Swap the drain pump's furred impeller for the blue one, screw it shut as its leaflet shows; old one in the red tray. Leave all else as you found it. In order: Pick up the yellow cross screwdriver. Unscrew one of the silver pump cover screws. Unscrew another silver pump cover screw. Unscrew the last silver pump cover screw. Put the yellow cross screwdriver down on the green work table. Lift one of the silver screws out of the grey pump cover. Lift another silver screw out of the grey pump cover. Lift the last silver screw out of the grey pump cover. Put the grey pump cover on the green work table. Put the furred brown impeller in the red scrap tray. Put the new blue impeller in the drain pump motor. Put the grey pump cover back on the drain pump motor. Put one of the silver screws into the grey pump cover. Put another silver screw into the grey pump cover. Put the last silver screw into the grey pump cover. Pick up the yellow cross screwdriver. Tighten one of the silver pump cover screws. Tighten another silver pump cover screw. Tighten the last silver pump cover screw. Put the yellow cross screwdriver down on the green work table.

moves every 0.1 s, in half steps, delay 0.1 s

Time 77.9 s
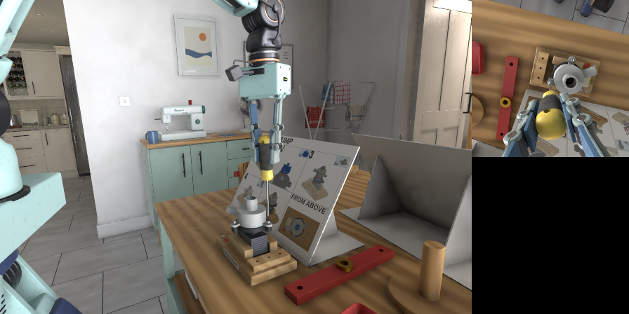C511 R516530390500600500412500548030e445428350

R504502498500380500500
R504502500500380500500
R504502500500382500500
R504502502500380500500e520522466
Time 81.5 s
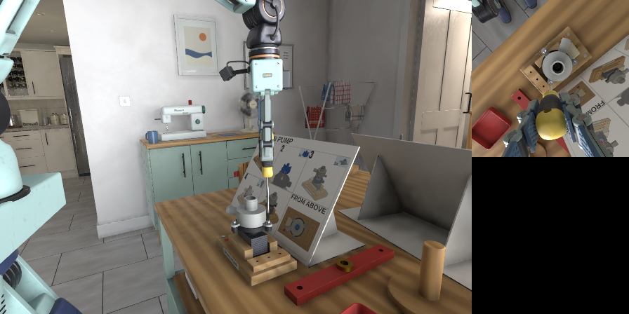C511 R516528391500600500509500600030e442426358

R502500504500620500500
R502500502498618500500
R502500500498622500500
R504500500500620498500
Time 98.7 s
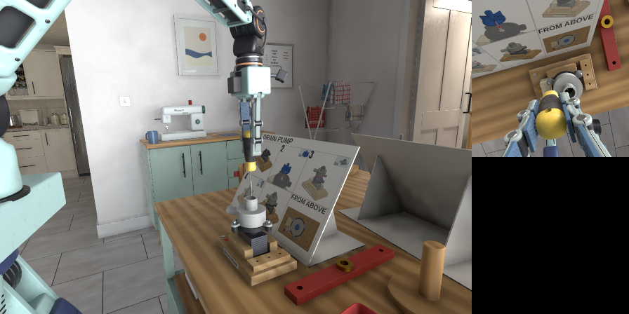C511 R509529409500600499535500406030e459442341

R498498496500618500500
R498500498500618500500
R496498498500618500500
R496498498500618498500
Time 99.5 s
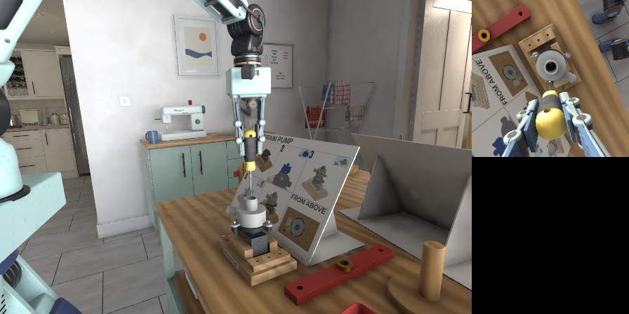C511 R508529408500600500401500487030e448430351

R496498502500618500500
R496498504500620500500
R498500502500620500500
R500500502500620500500
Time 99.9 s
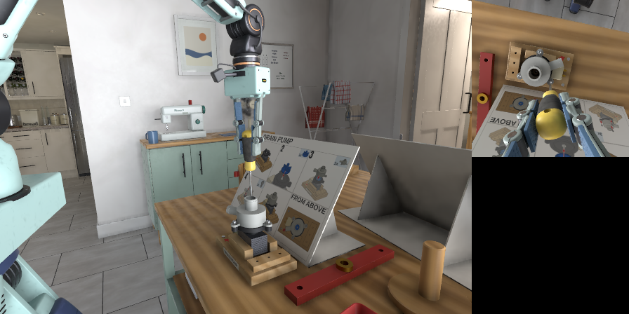C511 R508529408500600500428500569030e444427357

R500500504500620500500e488494522
R500498504498620500500
R502498502498620500500
R502500502500618498500
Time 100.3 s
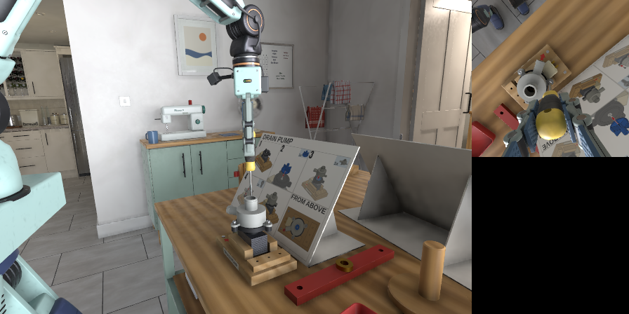C511 R508529409500600500510500600030e441426363

R502500502500620498500
R502500502500622500500
R504498502500622500500
R502500500500618500500e494500516
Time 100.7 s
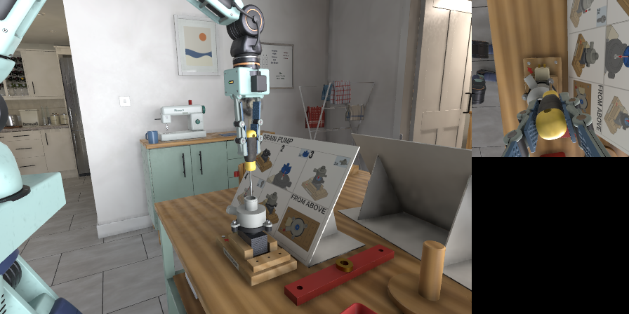C511 R508529409500600500584500554030e439425368

R502498498500620500500
R504500498500618500500
R504500498500620500500
R502504498498612500500
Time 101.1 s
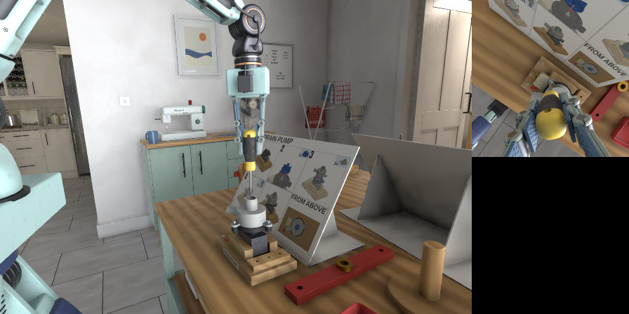C511 R509529409500600500595500469030e437425372

R500508498498570500500
R500510500500516500500
R500506500500454500500
R498502500500406500500
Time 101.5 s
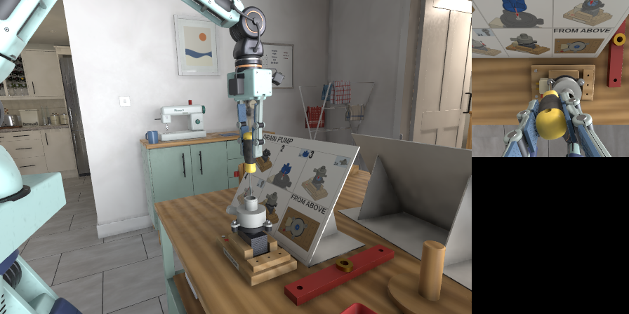C511 R509530409500600500568500426030e436425375

R496502502500384500500
R496502500500380500500e514502474
R498502500500380500500
R498502498500380500500
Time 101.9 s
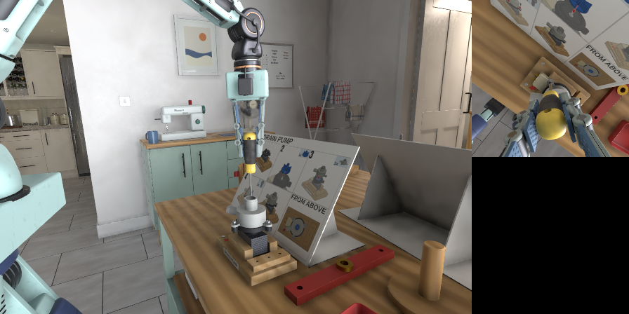C511 R509530409501600500600499495030e438425371

R498502498500380500500
R498502498500382500500
R498502498498380500500
R498502498500380500500e514506474
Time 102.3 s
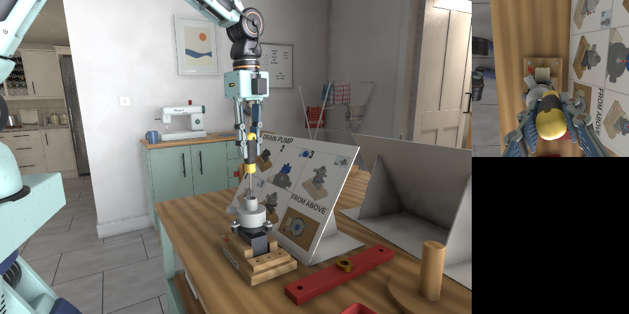C511 R508530409500600500566500575030e440425366

R500502496500380500500
R502502496500380500500
R502502496500382500500
R502502496500382500500e518508472
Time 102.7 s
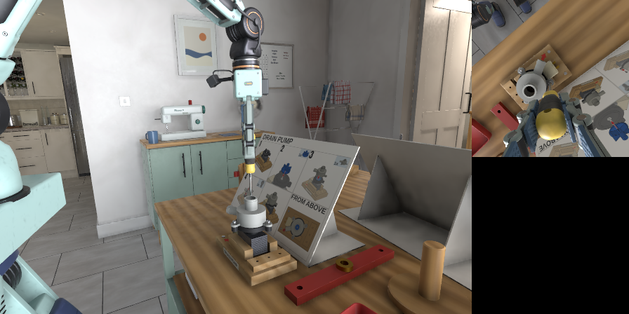C511 R508530409500600500482500598030e443427361

R502502496500382500500
R502502498500378500500
R504502498500380500500
R504502498500382500500e522518470
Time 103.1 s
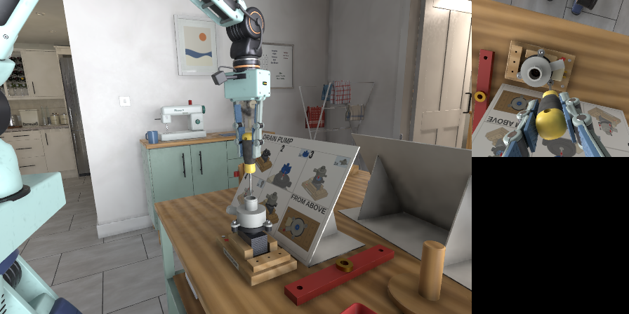C511 R508530408500600500412500547030e446428355

R504502498500382500500
R504502500500380500500
R504502500500380500500
R504502502500382500500e526526470
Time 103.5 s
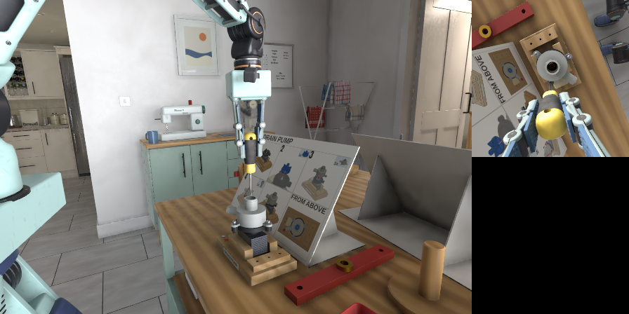C511 R509530408500600500408500460030e451432349

R504502502500380500500
R504502502502380502500
R502502502502380502500
R500502502500380500500
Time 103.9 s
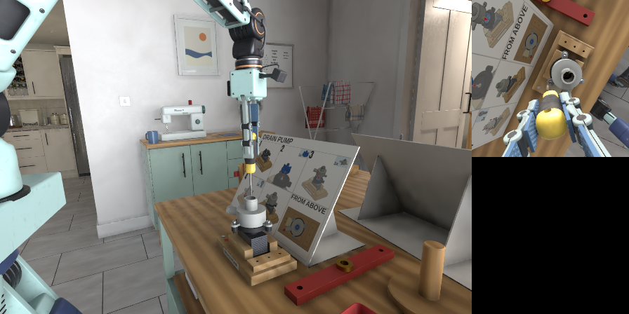C511 R509530409500600500473500404030e456438343

R498502504500382500500e524534476
R500502502500388502500
R500502500500430502500
hold
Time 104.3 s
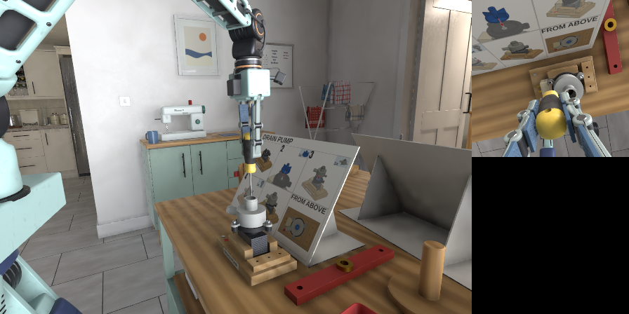C511 R509530410501600500557499418030e461445338

R500502500500496500500
hold
R500502500
hold
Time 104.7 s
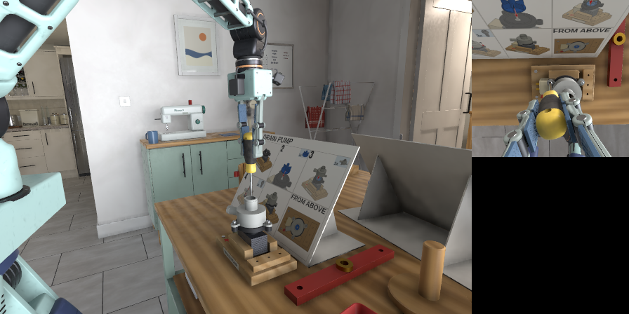C511 R510530409500600500566500425030e462446338

R500496500
R500490500500510500500
R500488498498550500500
R500494498498594500500
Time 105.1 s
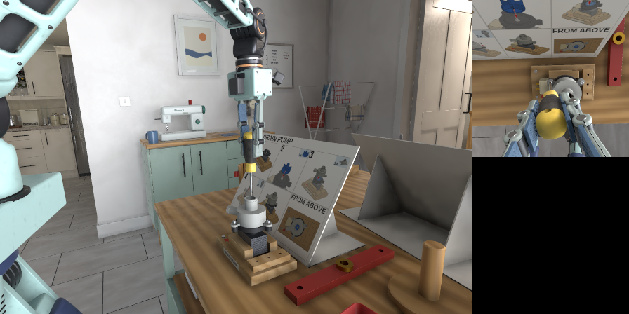C511 R510529409500600500564500423030e461445338

R500498500500614500500
R500498498500618498500e478472518
R498498496500620498500
R498498496500618500500
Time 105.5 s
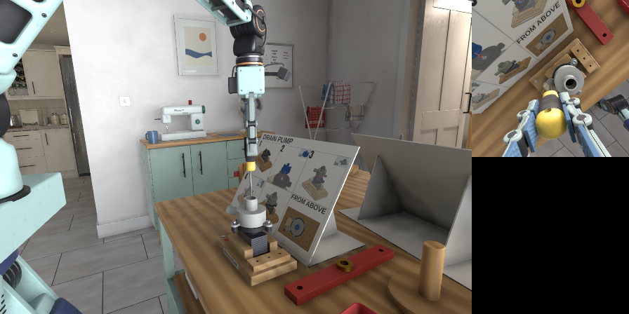C511 R510528409500600500490500400030e457439342

R498498498500618500500
R496500498500618500500
R496500498498620500500
R496498500498618500500
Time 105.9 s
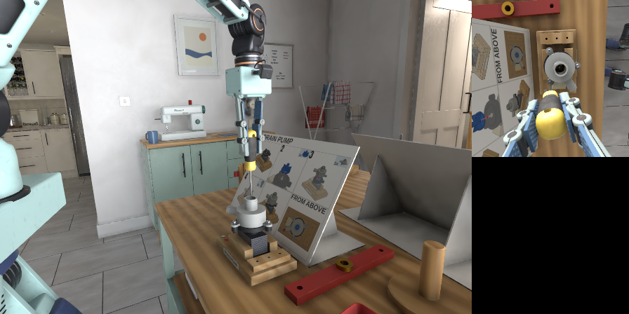C511 R509529408500600500416500446030e451433348

R496498502500620500500e480484524
R496498502500620498500
R498500500500620500500
R498500502500618500500
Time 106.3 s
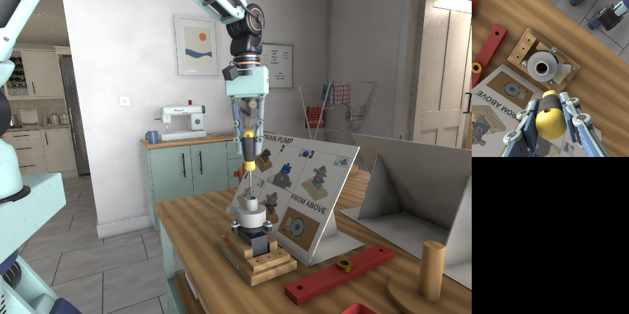C511 R508528408500600500405500532030e446429354

R498500502500622500500
R498498504500620500500
R500498504500620500500e490494522
R502500504500620500500
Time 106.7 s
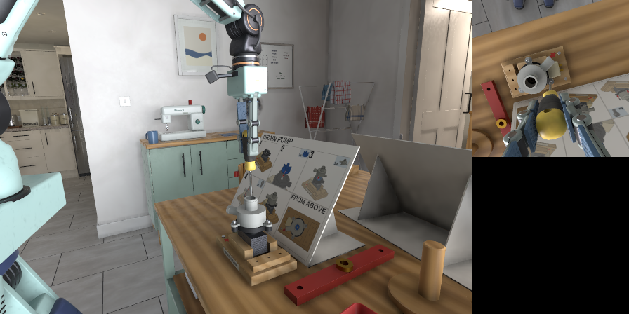C511 R508529408500600500465500594030e442426360

R500500502500618500500
R500500502500618500500
R502500502500620500500
R504498502500618500500
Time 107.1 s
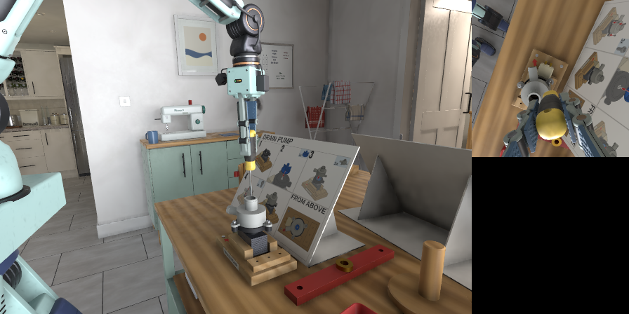C511 R508529409500600500552500586030e440425365

R502498502498618500500
R502500500498618500500
R504500498500620500500e494500516
R504500498500618498500
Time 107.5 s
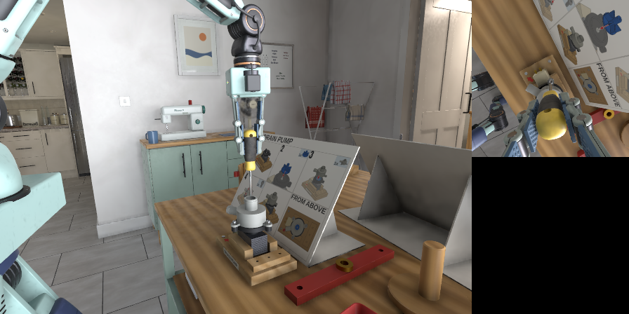C511 R509529409500600500599500513030e438425370

R502500498500620500500
R502502498500610500500
R502508498498572500500
R500512500498518500500
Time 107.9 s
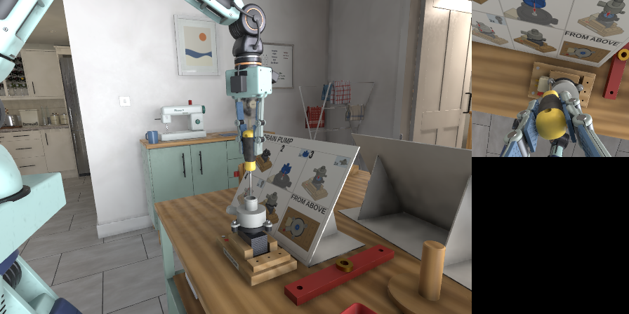C511 R509529409500600500574500433030e436425374

R500508502500454500500
R498502500500406500500
R498502500500384500500
R496502500500380500500e514502472
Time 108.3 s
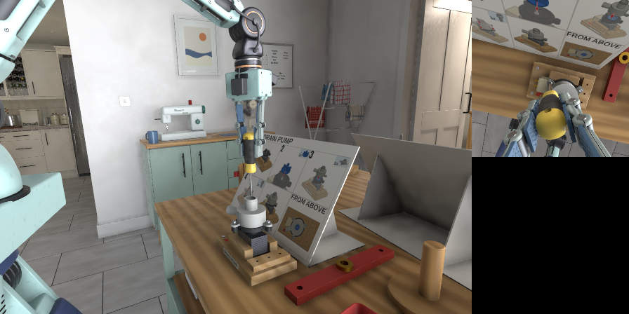C511 R509530409500600500588500453030e437425373

R496502500500380500500
R498502498500380500500
R498502498498380500500
R498502498498382500500
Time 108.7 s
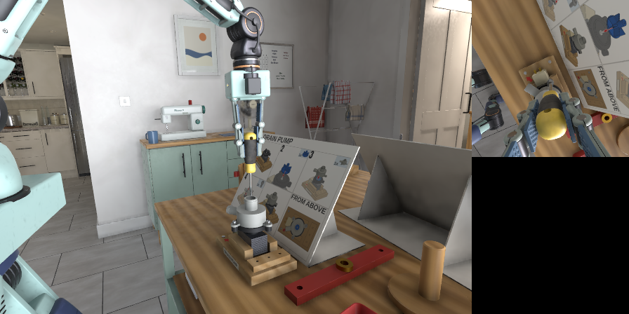C511 R508530409500600500592499540030e439425368

R498502496500380500500
R500502496500380500500
R500502496498380500500e518506472
R500502498498382500500
